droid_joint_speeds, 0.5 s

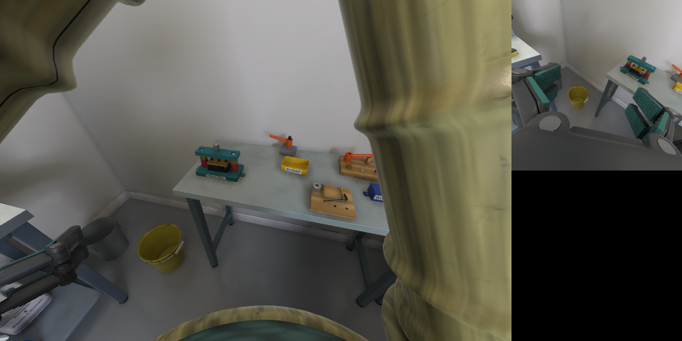R joints 151 -11 101 129 83 94 139, 283 295 1154, 89 23 -40, 21 -97 -10, 112. Torso joints 524. Camera 136 -9 1385, 78 -8 -62, -10 -99 0

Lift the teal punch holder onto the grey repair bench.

[-0.14, 0.14, -0.08, 0.05, -0.09, -0.14, -0.21, 0.00, 0.000]
